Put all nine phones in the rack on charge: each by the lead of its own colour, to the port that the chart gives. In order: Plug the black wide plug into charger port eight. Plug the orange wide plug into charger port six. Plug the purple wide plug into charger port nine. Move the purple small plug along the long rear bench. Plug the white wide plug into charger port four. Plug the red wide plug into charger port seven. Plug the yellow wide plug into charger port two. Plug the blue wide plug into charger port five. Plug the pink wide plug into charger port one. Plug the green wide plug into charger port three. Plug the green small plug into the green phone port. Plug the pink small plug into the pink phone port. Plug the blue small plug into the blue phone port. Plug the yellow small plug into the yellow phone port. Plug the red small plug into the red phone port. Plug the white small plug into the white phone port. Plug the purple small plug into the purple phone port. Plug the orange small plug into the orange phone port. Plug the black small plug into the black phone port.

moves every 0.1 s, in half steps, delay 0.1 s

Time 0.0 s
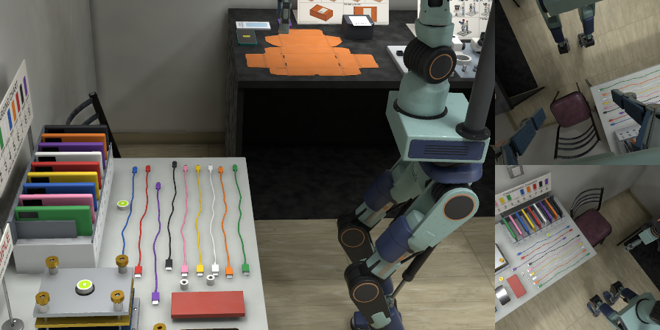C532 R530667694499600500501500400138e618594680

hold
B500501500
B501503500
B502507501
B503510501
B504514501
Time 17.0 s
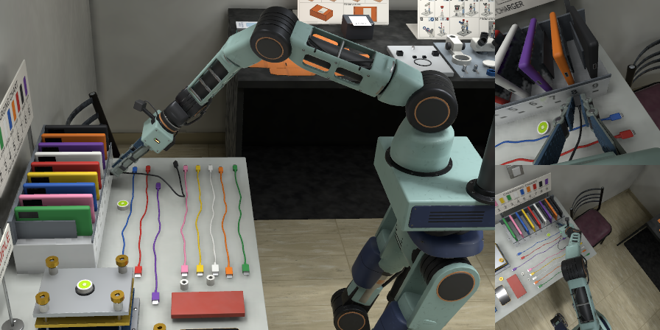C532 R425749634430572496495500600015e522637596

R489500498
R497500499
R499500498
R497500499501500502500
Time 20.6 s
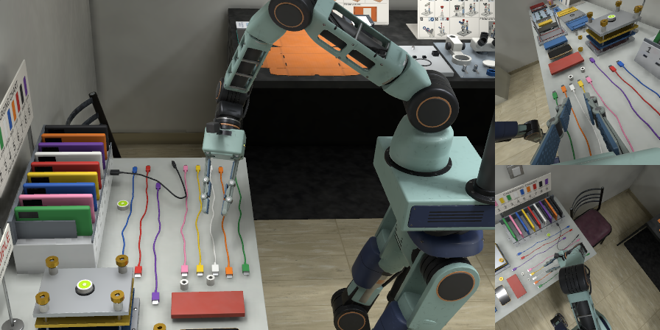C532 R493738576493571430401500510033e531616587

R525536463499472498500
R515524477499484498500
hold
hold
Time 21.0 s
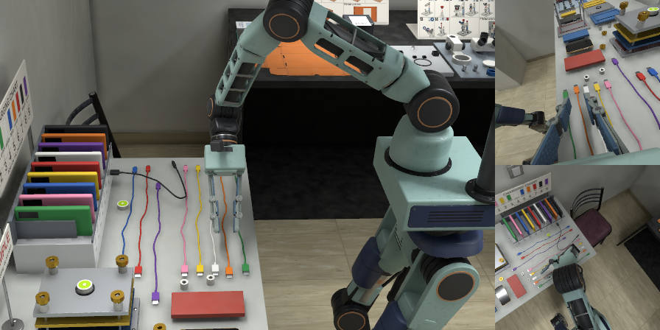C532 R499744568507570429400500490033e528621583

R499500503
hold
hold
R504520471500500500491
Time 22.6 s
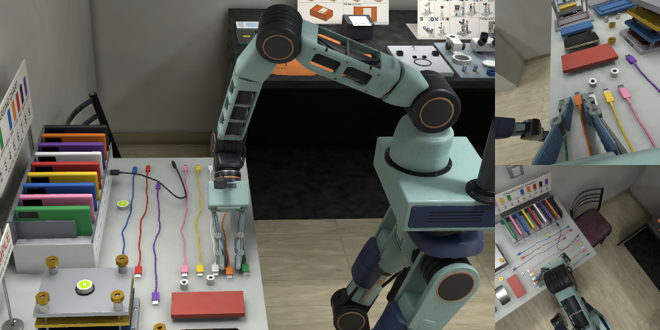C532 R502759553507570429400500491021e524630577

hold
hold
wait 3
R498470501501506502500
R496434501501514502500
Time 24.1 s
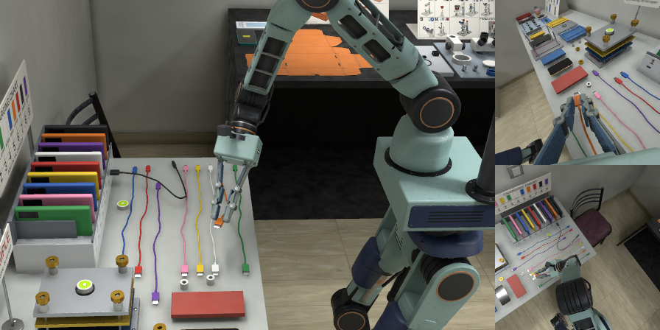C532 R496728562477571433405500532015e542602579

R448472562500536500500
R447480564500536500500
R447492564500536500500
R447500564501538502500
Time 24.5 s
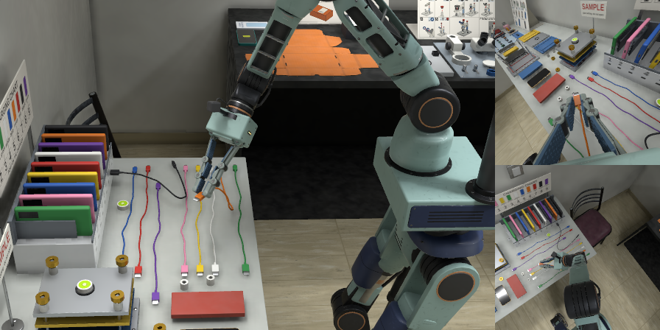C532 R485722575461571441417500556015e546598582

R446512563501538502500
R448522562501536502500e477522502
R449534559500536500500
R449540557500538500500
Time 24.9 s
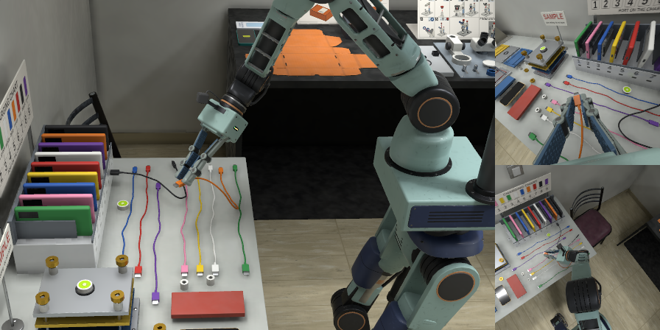C532 R473724589446570454435500576015e543601584

R450546555503538501500
R452548554503538501500
R450550550502538499500
R446550545500538500500
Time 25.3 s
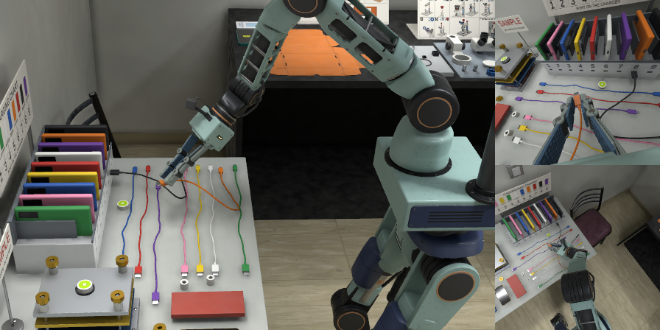C532 R462733601435570470458500591015e536609585

R444548538501534502500
R440544533503530501500
R438536523502524499500
R441528513502518499500
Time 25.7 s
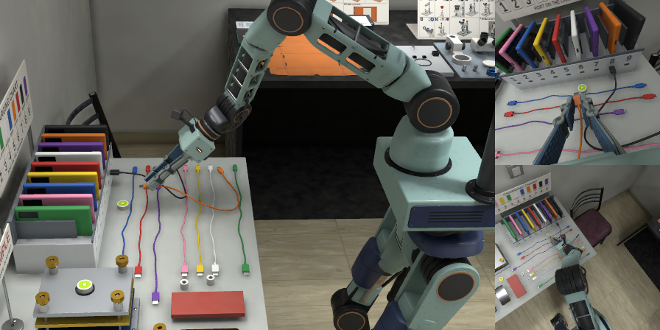C532 R450743610430570487483500598015e529619584

R449520506501512502500
R455514500501506502500
R461510498
R469508497
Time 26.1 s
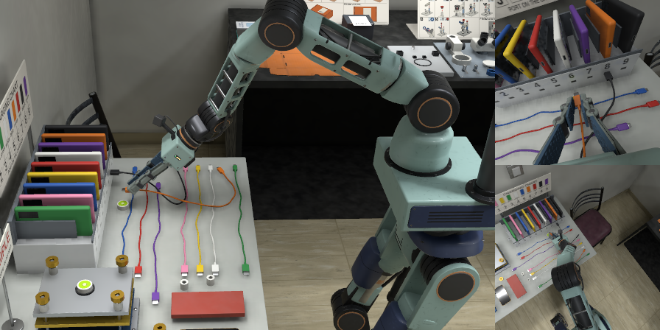C532 R439748612429570494492500600015e525626584

R482502498
hold
hold
hold
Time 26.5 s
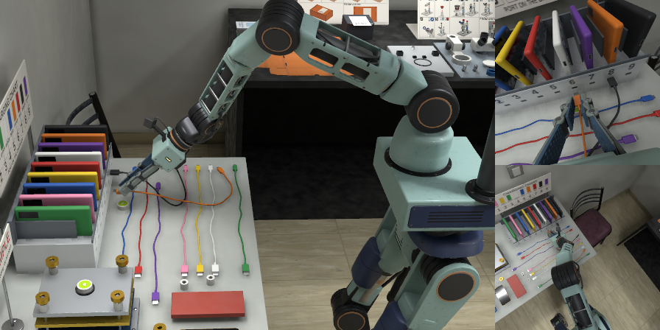C532 R434749612429570495492500600015e524628584

R489498498499500498500
R479496495499502498500
R482498496
R489502498
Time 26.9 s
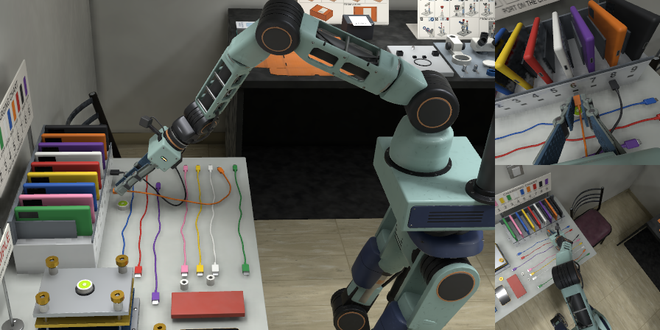C532 R431749611430571495493500600015e524628585

R494504500
R496506500
R493502498
R491498499e499502496
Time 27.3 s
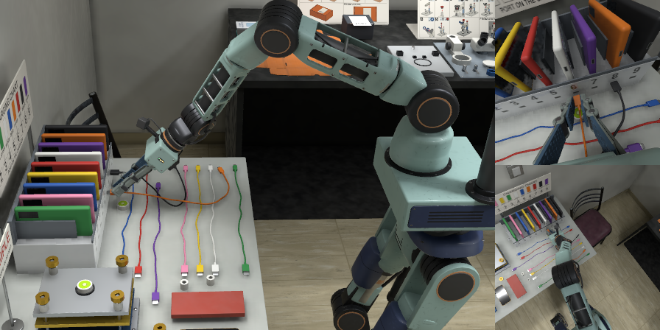C532 R430750611430571495493500600015e524630585

R485498499e497506499
R478498498e496510501
R474498499e497508503
R473498497e495510504
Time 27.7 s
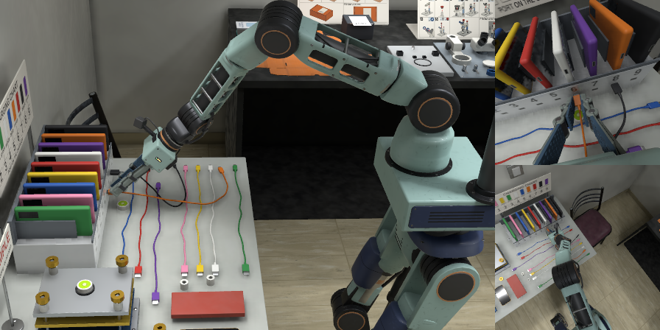C532 R429749611430572495493500600015e523630585

R478498498e496508500
R482498498e496508495
R489498498e498504494
R497498499e500502494
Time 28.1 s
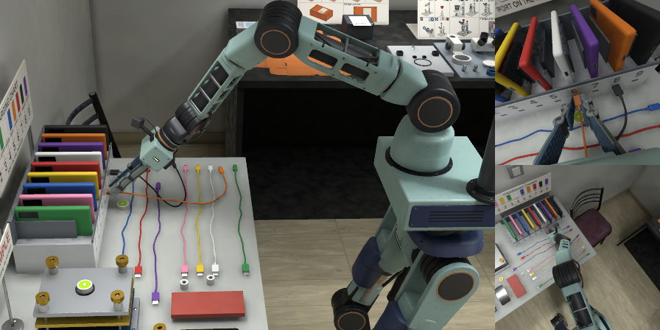C532 R428749611431572495493500600015e523631586

Re500502494
R497498499
hold
hold
R497498499500500500512
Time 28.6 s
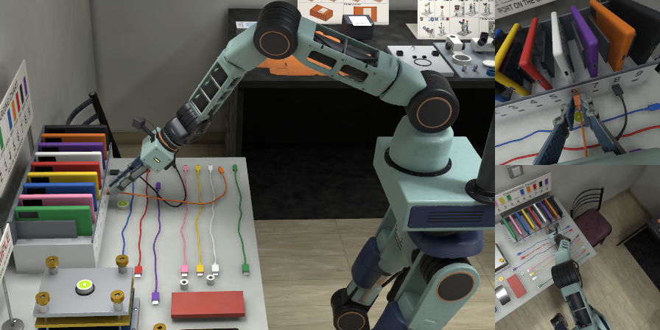C532 R428750611430571495493500600015e523631585

hold
hold
hold
R516490498499498503505
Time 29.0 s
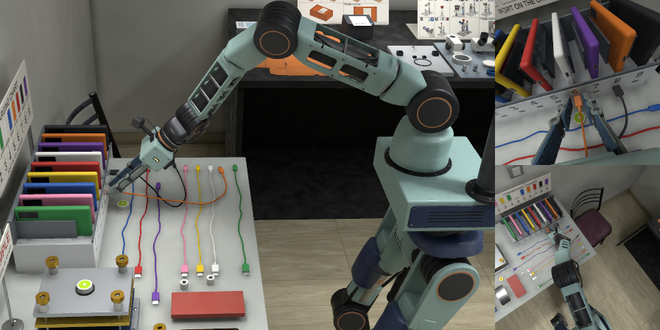C532 R428749611430571495493500600027e523631585

R547470495498494501500
R563456487500488500500
R561460480500480500500
R548474469500472500500
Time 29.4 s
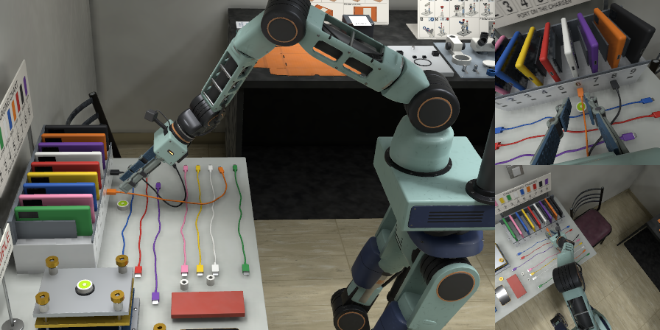C532 R437742609430571490487500599032e527623584

R537484463499468498500
R529490453499464498500
R524496449499462498500
R519498448500462500500
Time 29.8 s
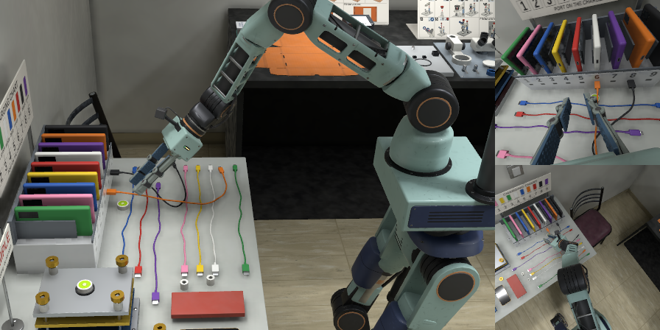C532 R445739600434571474464500593032e530617586

R518500446498462501500e494508500
R518500444498462501500
R516500445500462500500
R514500446499462498500
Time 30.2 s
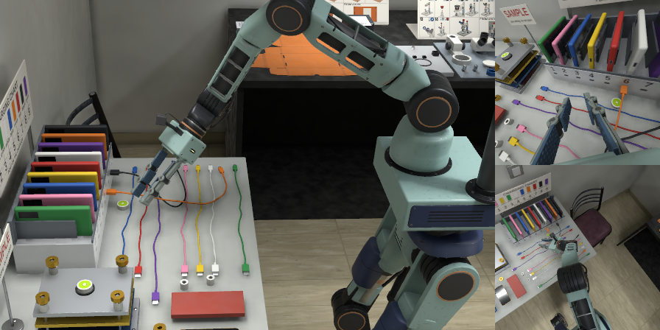C532 R449739589444570457439500579032e529618587

R514500446499462498500
R514498446500462500500
R514498446500462500500
R514498446498462501500
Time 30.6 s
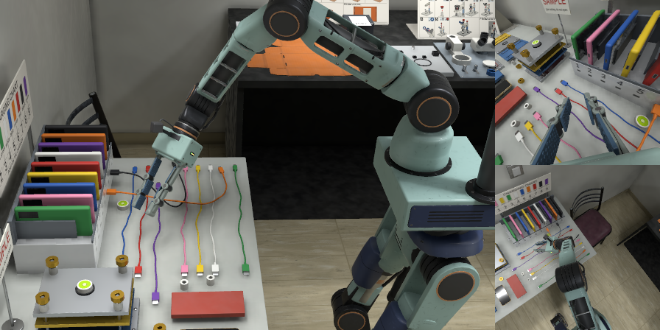C532 R452739575461571441417500556032e527622585

R513496444498464501500
R513496444500464500500e490518478
R515496443500462500500
R514498446500462500500
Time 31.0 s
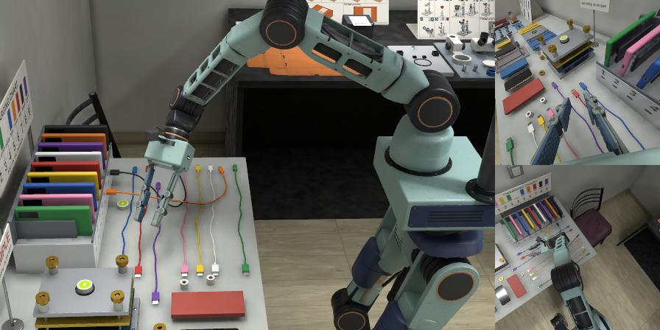C532 R455738564476571433406500534032e526624583

R512500446500464500500
R512506446500464500500
R511514449500466500500
R509524454498468501500
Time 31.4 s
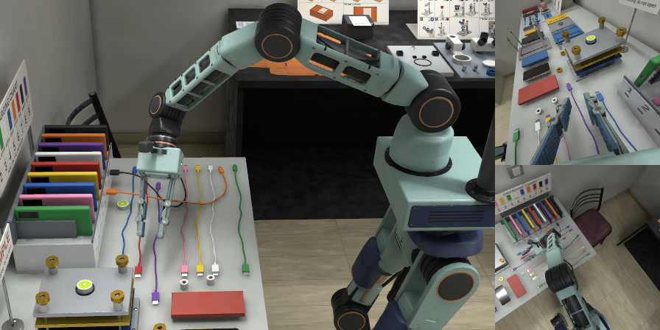C532 R458739553495571430400500507032e523630579

R509532460498470501500
R507530472500478500500
R501514487500490500500
hold
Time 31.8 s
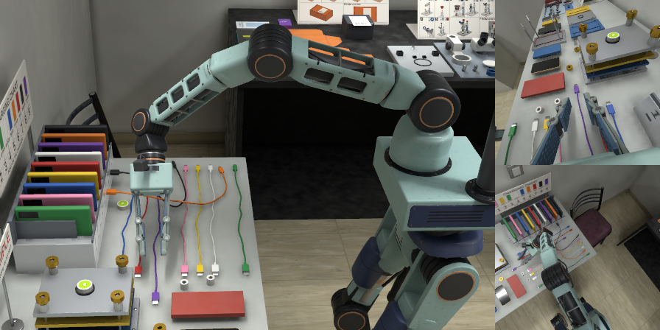C532 R459744545509571430401500487032e520639576

hold
R500500500
R503510484500502500491
R507528455
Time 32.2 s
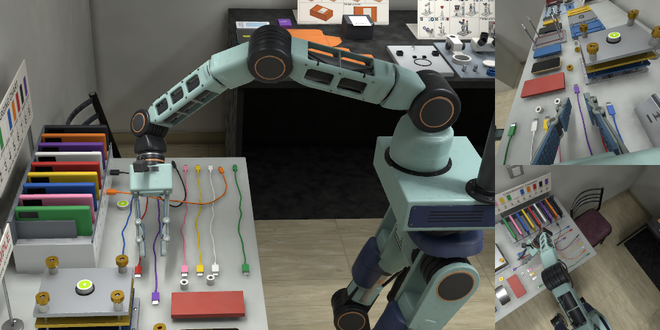C532 R459745545509570430401500488033e520640576

R511540438e499516464
R510544441
R507540457500502500500
R504536471
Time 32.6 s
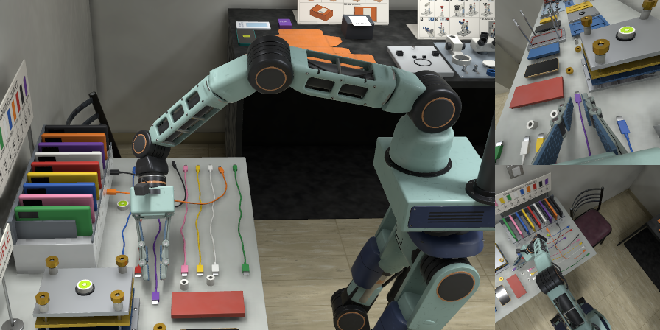C532 R462754532509570429401500488023e519645569

R503530484
R501524491
R501514497
hold
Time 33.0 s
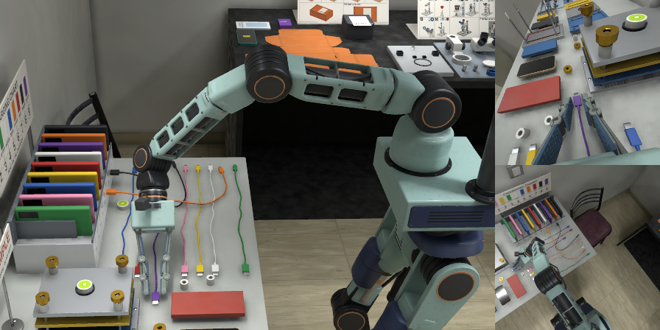C532 R462759530508570429401500489023e519648569

hold
R500504500502500499490
R500504500502500499490
R500504500501500502490
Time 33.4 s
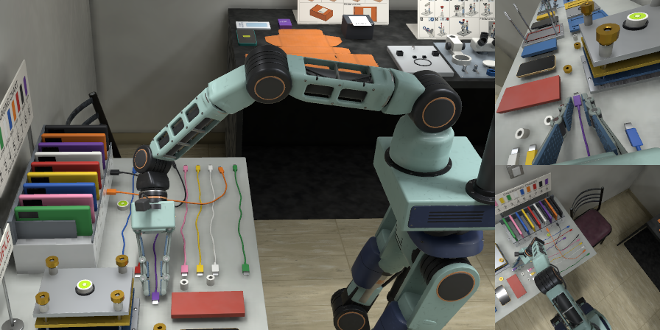C532 R462759530508571430401500489019e519648569

R503502501500500500484
hold
hold
R500502500
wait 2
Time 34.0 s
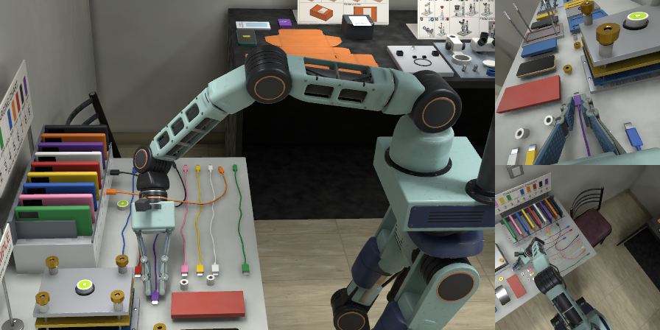C532 R462759530508571430401500489015e519648569

R500458504
R499412509
R499386513
R499390515498500501500e525428499
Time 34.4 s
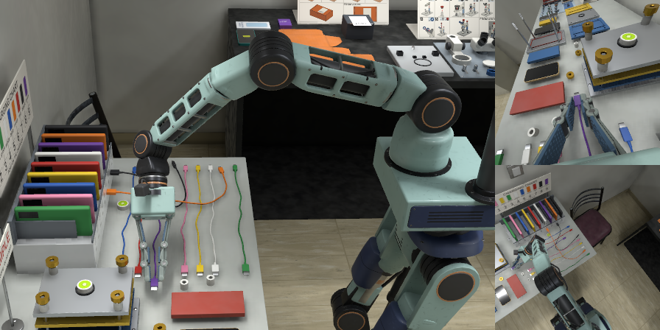C532 R462744532507571430401500489015e522636569

R497394520496500500500
R498394522
R498396529495498498500
R498394529495498498500
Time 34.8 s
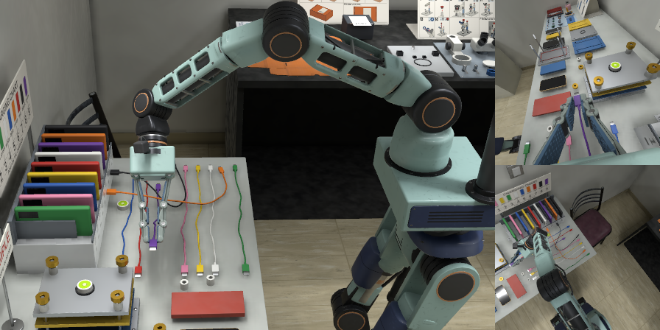C532 R462724536507569428401499490015e526626570

R495396527495500498500
R495394527496500500500
R498396529494500500500e520466514
R498396529
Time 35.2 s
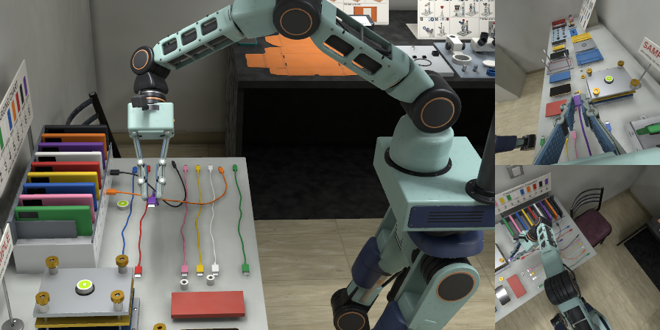C532 R461701542507567426401500490015e532616575

R496400525495498498500
R496404525495498498500
R498416522
R498426518496500500500
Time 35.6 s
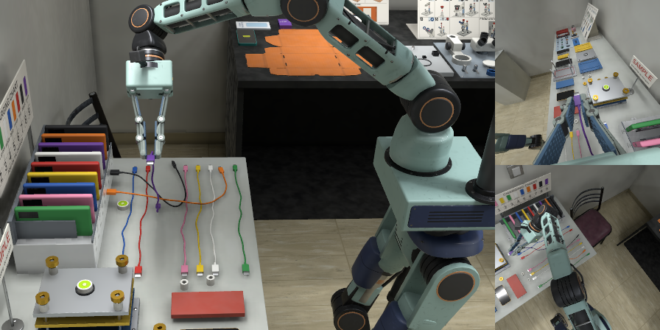C532 R460677548508564424401500489015e536609579

R499440513496500500500
R497452514
R498456511
R499458509497500499500
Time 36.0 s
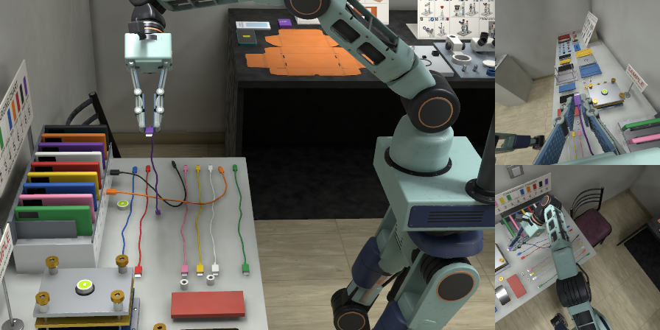C532 R460667551509563423401500489015e537607581

R501456508
R502454510498502501500
R510452515498504501500
R518454519497508499500
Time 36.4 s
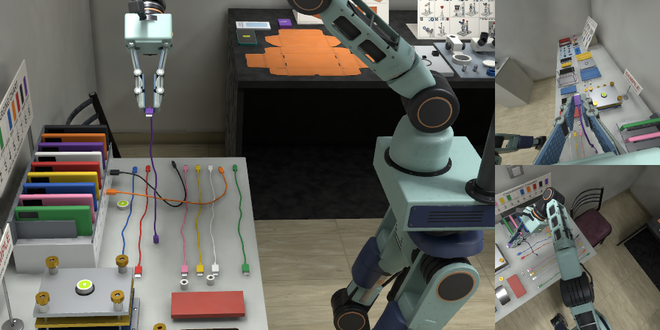C532 R460657553508562422400500490015e539606583

R514470514
R506490504500502500500
hold
hold
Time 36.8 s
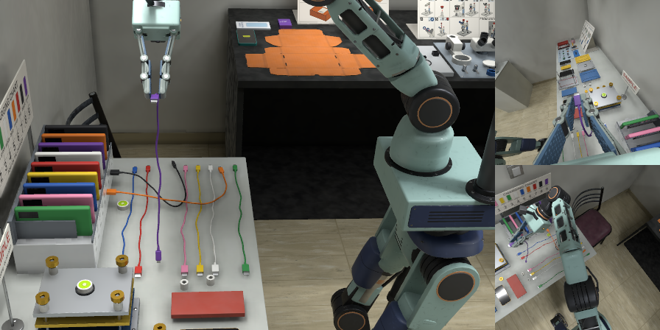C532 R462652555505562421400500494015e543602584

hold
hold
hold
R509500507
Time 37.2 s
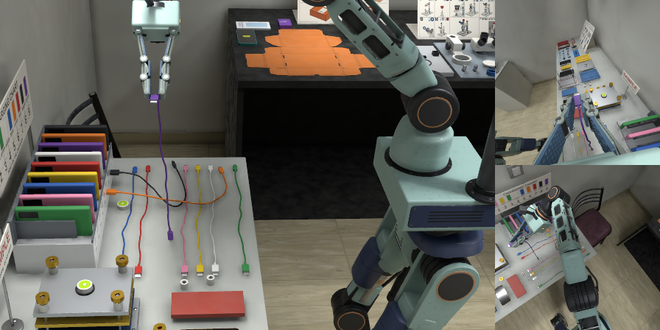C532 R462652555505562421400500493015e542602584

R521500516
R529498521
R532498522502502499500
R530492523502512499500e536468493
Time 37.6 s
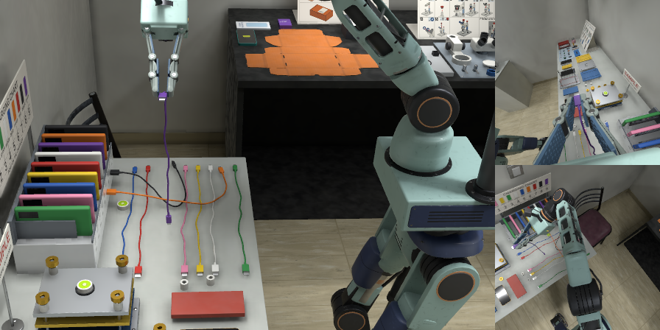C532 R467652559505562421400500494015e545599585

R528488528502522499500
R528496535504530499500
R528508541503532497500
R529522545503532497500
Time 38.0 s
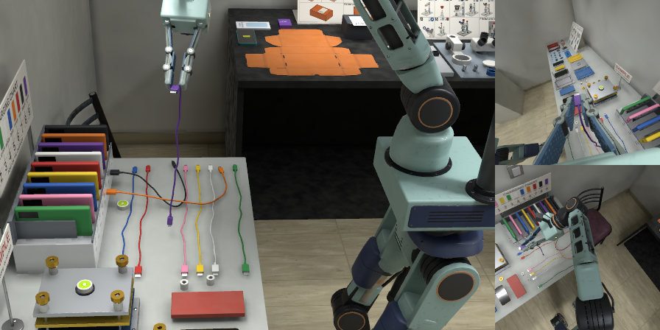C532 R473651565491563423401501512015e556591583

R530528553503530497500
R532532557504528499500
R527534562504528499500
R522536564503528497500
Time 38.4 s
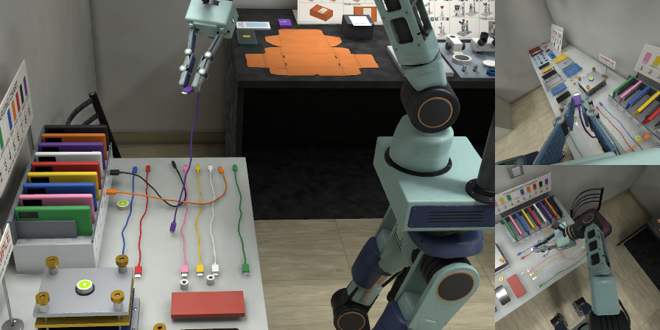C532 R479657577474564427406501535015e567584584

R516536567503530497500
R508540567503534497500
R502542570504536499500
R499548571504536499500
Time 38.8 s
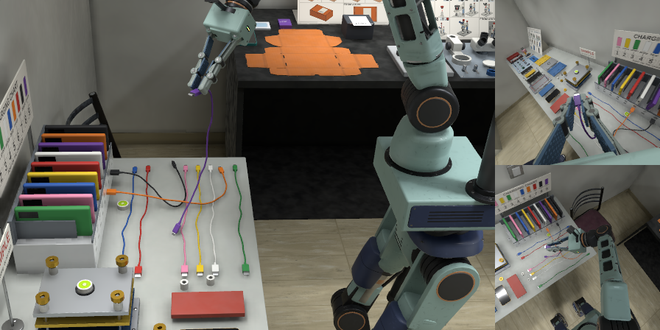C532 R482667594457566438419502559015e573582587

R496552574504536499500
R492556577503538497500
R489558574503538497500
R484562572506538498500
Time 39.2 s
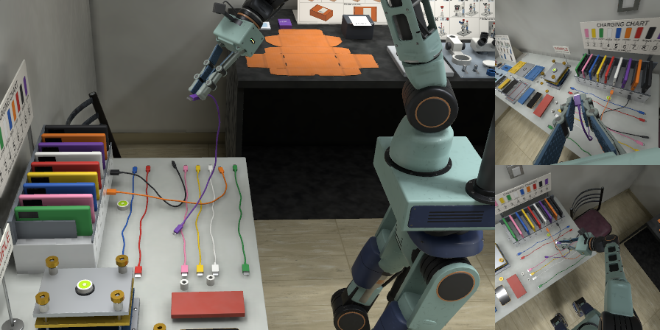C532 R481677608444567451436503576015e572582589

R481566569506538498500e468516501
R472566564504538499500e460520500
R464568554504538499500
R459570549504538499500
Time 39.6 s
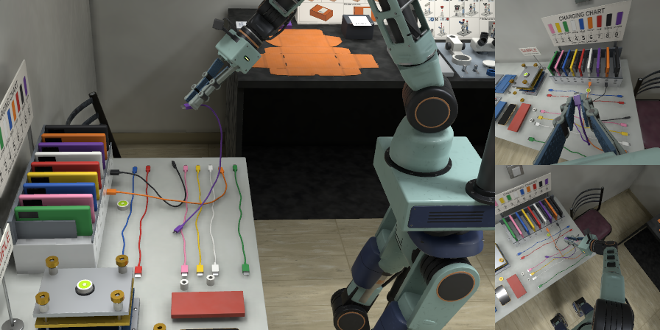C532 R476691622434569469459501591015e565586590

R455572546504536499500
R452574543504532499500
R450574544504526499500
R446576544502518499500
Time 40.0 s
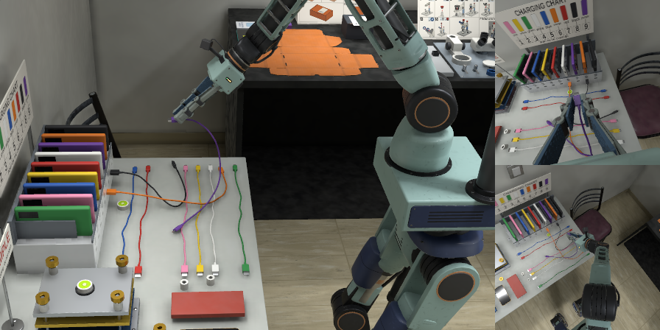C532 R467708632430571487483500598015e553594591

R444576544502510499500
R445574542503506501500e436574522
R451566535e444570521
R456554525
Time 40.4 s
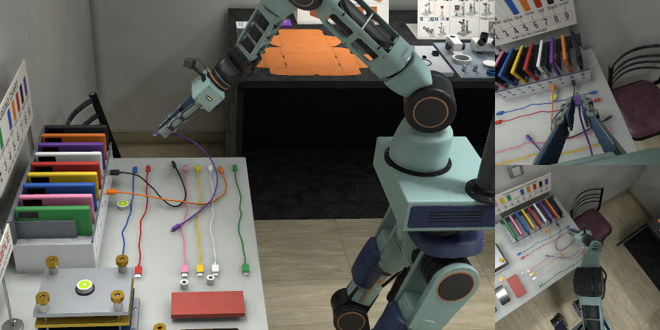C532 R456724642430571493490499599015e539608595

R461542516
R469532507
R475526501
R477524500
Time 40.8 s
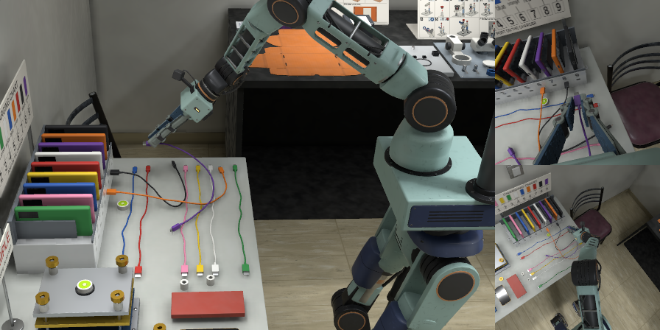C532 R448734645430571494490499599015e530620600

R477522500
R477522502
R479522501
R479522501
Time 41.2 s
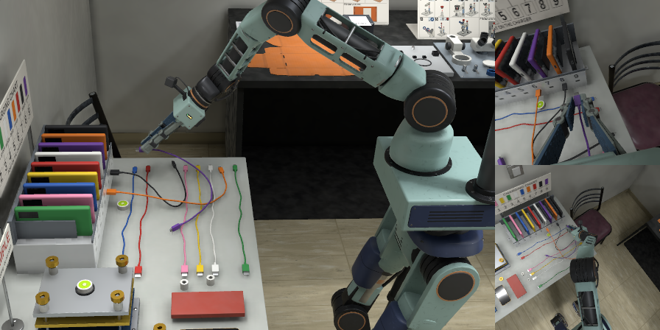C532 R443738646430571494490499599015e528624600

R478524499
R477522500
R479522501
R480522503500500500500
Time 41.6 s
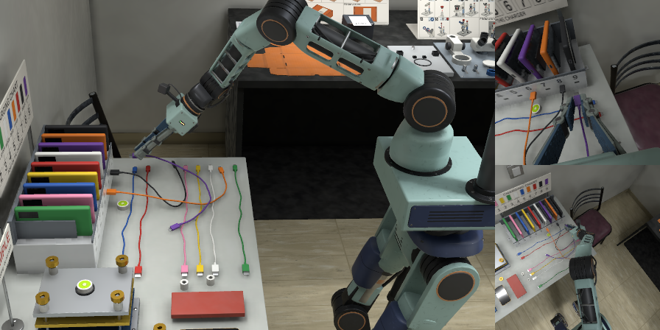C532 R439743646430571493490499599015e526630602

R479524501
R479524501
R479522501
hold
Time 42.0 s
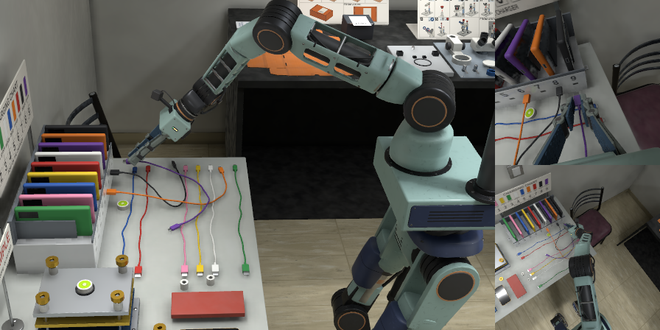C532 R434748646430571493490499599015e524636603

R496502501
hold
hold
R480496499e495510493
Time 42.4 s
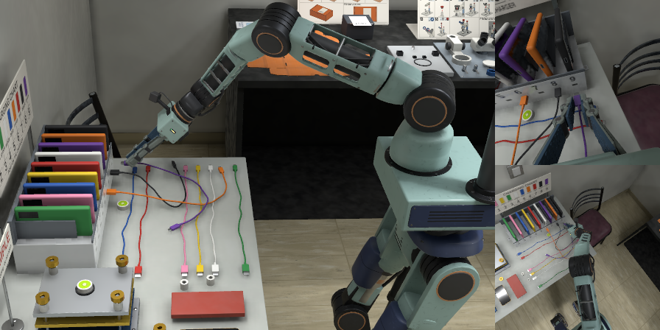C532 R433749646430571493490499599015e523638604

R465492498498502501500e493516492
R471496496
R487502499
R493504498
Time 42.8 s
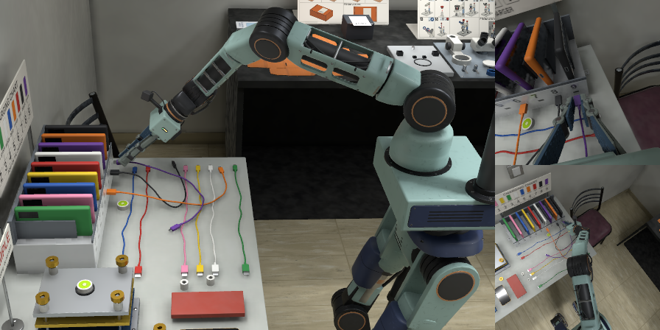C532 R428748646430571493491500600015e522640603

R493506498
R494504500
R494500500
R485500499
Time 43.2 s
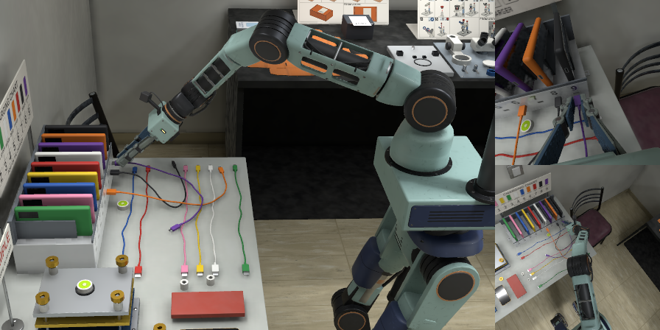C532 R427749646429570493491500600015e522641603

R478500498
R473500497
R473498497
R476498498
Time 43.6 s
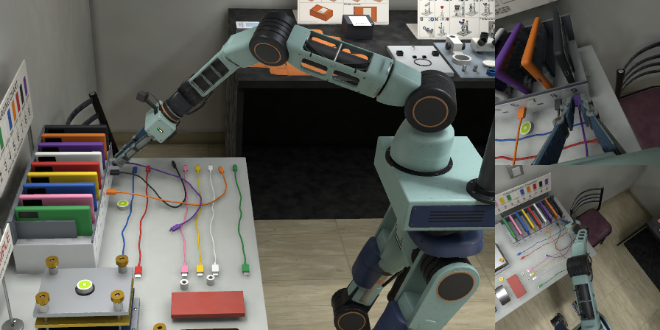C532 R425749646430571493491500600015e522643603

R482498498
R491498499
R497498499
R500498500
